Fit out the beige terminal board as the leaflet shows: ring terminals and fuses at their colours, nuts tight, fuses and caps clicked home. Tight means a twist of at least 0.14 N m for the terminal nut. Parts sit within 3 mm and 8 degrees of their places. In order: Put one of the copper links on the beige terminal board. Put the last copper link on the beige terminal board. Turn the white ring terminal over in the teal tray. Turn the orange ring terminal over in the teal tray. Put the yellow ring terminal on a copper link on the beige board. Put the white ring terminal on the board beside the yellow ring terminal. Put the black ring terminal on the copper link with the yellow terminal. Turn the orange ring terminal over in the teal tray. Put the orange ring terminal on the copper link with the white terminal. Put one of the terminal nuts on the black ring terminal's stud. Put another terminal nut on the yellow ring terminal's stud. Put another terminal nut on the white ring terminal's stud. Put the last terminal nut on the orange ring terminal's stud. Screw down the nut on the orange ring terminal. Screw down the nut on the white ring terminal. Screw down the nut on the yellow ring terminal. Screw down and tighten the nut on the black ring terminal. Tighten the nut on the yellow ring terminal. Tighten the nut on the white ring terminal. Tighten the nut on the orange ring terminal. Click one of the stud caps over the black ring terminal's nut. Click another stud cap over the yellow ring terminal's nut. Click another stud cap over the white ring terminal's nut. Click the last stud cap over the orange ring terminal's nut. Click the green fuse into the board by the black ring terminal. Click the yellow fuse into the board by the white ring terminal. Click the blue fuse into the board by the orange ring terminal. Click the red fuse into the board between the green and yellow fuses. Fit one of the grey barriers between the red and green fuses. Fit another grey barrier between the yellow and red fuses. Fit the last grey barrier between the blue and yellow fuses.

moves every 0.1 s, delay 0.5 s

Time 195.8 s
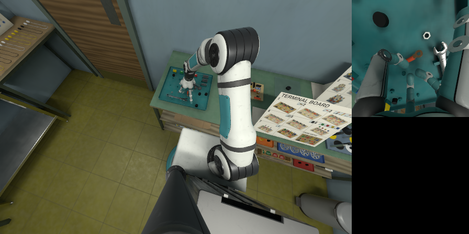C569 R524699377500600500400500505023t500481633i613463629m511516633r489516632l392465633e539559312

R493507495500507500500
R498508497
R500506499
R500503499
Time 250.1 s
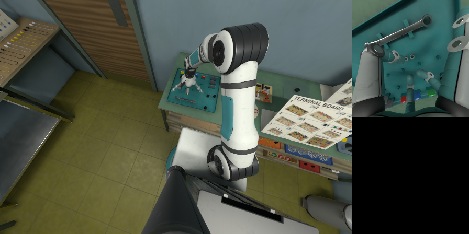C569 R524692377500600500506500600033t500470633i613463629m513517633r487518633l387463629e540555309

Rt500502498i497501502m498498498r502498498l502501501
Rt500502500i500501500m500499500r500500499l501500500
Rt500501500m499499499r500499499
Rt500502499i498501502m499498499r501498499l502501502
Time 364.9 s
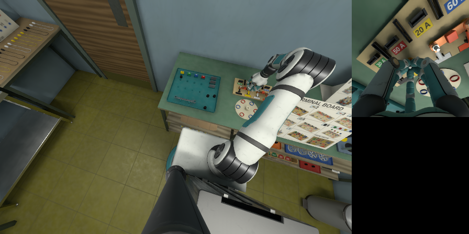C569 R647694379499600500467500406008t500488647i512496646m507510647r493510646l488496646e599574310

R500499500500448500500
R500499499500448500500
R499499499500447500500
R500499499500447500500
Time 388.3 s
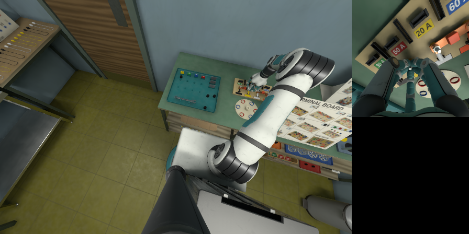C569 R647695379500600500466500406008t500488646i511497646m507510646r493510646l488497646e599574310

Ri501500500r499501500
Rt500499500i501500500m501501500l499500500
Rt500498500i501500500m501501500r499501500l498499500
Rt500496500i504499500m502503500r498503500l496499500
Rm502502500l496499500
Rm501501500r498503500
Rr498503500l499500500
hold
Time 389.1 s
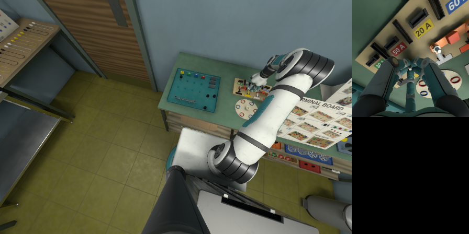C569 R647695379500600500466500406011t500487646i512496647m508511646r492512646l487496646e599574310

Ri499500500r500501500
Rr501498500
hold
hold
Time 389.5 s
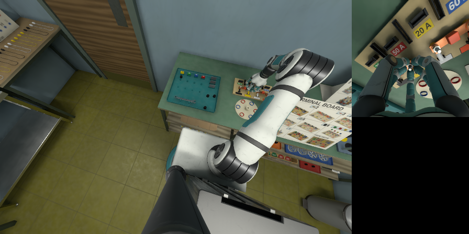C569 R647695379500600500466500406017t500483646i516495647m510513646r490514646l484495646e599574310

R499488499500495500500
R498479499500488500500
R497483500500473500500i502499500m501501500l500499500
R496494501500459500500r499501501
R495498502500452500500m501501501
R495498501500450500500t500499501l499500501
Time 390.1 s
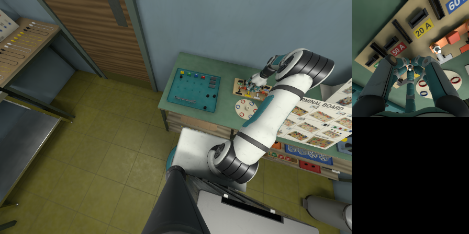C569 R647695379500600500467500406017t500483646i515495647m510513646r490514646l484495646e599574310

R495498500500450500500t500499500
R495498500500451500500l499500500
R495498501500451500500
R495498501500450500500
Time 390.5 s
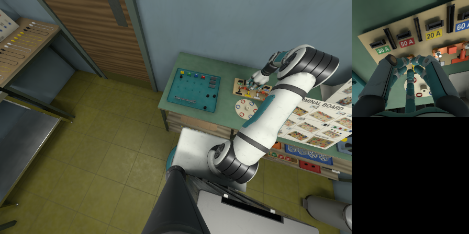C569 R646690379500600500513500401018t500483646i516495647m510514646r490514646l484495646e598571309

R495498500500450500500
R495499500500450500500
R495499501500450501500
R495498501500451501500
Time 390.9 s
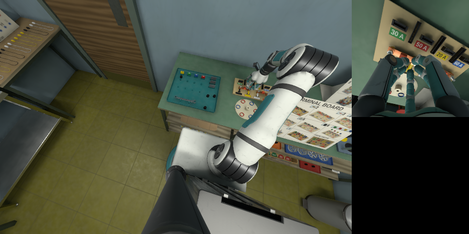C569 R644689380500600500576500435019t500482646i517495647m511514647r490514647l483495647e597570309

R495498501500451500500
R495498500500450500500
R495498500500450500500
R495498501500450500500
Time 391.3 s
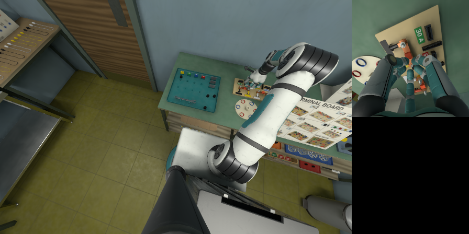C569 R642689381500600500600500505020t500482646i517495647m511514647r490514647l483494646e596569309

R495498501500450500500
R495498500500451500500
R495498500500451500500
R494499501500450500500
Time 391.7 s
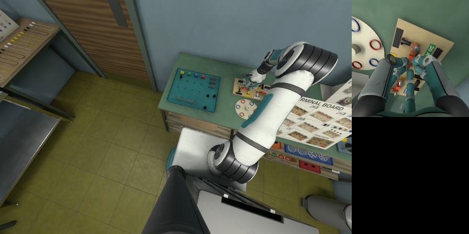C569 R640689381500600500571500571020t500482646i517495647m511514647r490514647l483494646e595569309

R494499501500450500500
R495498500500450500500
R496498500500450500500
R495498501500451500500
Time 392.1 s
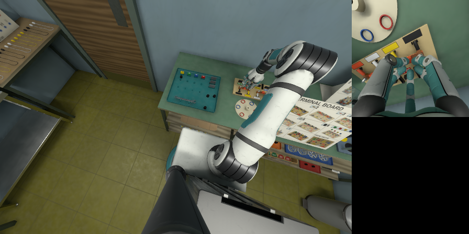C569 R638688382500600500504500600020t500482646i517495647m511514647r490514647l483494646e594568310

R495498501500451500500
R495498500500450500500
R495499500500450500500
R495499501500450500500
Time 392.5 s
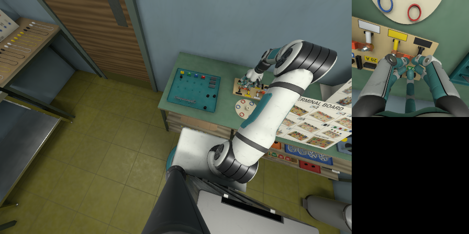C569 R635688382500600500435500576020t500482646i517495647m511514647r490514647l483494646e592567310

R495498501500451500500
R495498500500453500500
R496498500500461500500
R497499500500472500500
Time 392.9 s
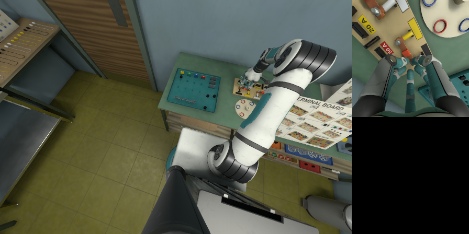C569 R633688383500600500401500512020t500482646i517495647m511514647r490514647l483494646e591567310

R499499500500485500500
R500499499
hold
hold
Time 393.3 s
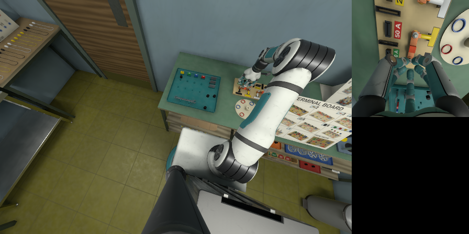C569 R631687384500600500417500445020t500482646i517495647m511514647r490514647l483494646e590567310

hold
R500508499501499501500
R500516498501497501500
R500517498
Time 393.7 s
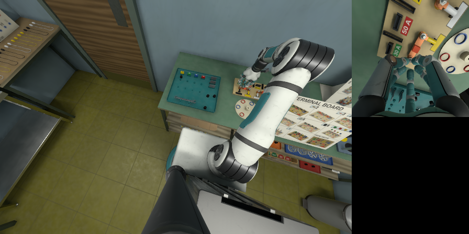C569 R631687384500600500429500430020t500482646i517495647m511514647r490514647l483494646e590567310

R500512499
R500506499
hold
hold
Rt500501500i499500500m498498500r501499500l501500500
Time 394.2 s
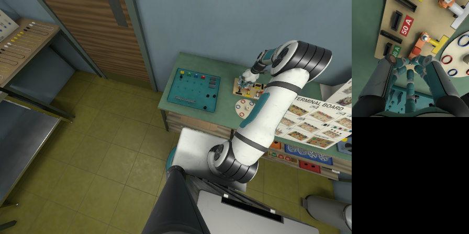C569 R631692384499600500430500428020t500482646i517495647m511514647r490514647l483494646e591568311

Rt500504500i495502500m497496500r503496500l504501500
Rm496496500
Rt500504500i495502500m496495499r503496500l504501500
Rt500504500i495502500m496495499r503496500l505502500
Rt500499500i499500499m499499499r500499499l503501500
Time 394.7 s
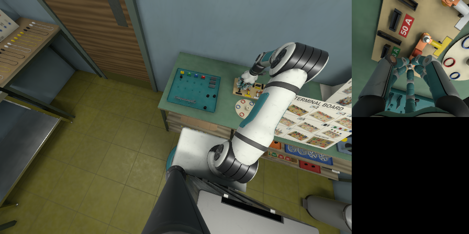C569 R631694384499600501430500428019t500482646i517495647m511514647r490514647l483494646e592570312

Rt500501499i496501497m498496497r503497497l503501498
hold
R500500499500503500500t500502499r502497498
R500500499500521500500m498497498
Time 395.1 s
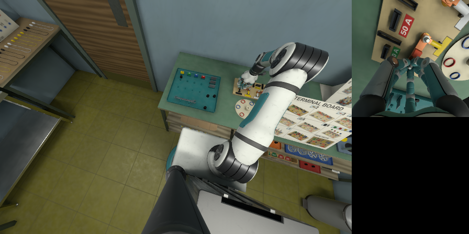C569 R631694384499600501430500428011t500486647i512496647m507510647r492511647l486495647e591570312

R500499500500541500500
R500499500500551500500
R500499499500553500500
R500499499500553500500
R500500499500552500500
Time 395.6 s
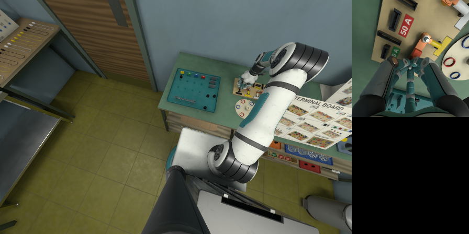C569 R631694384499600500429500429010t500486646i512496646m507510647r493510646l487496647e592570312

R500500499500552500500
R500499499500553500500
R501499499500553500500
R501500499500552500500i498502499m497498499l502499499
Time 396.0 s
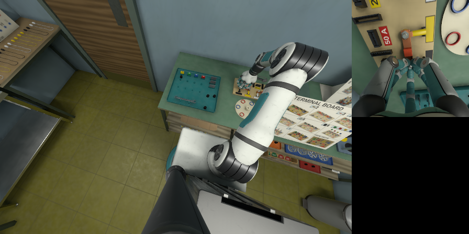C569 R631694384500600501400500490010t500486646i512496646m507509647r493510646l487496646e591570312

R501500499500552500500
R500500499500553500500
R500500499500553500500r501496499
R501500498500552500500l501500500
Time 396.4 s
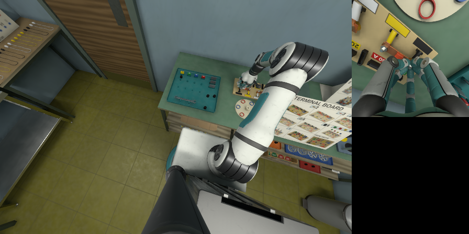C569 R630694384500600501423500563010t500486646i511496646m507509646r493510646l487496646e591570312

R501500498500552500500m497498498
R500500498500553500500
R500500498500553500500l501501499
R500500498500553501500
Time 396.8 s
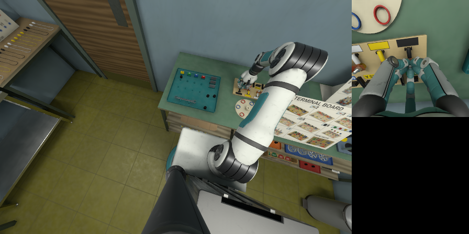C569 R631694384501600500490500599010t500486646i512496646m507510647r493510646l487495646e591570312

R500500498500552501500r501496498
R500500498500552500500
R500500498500553500500
R500500498500553500500i497502498
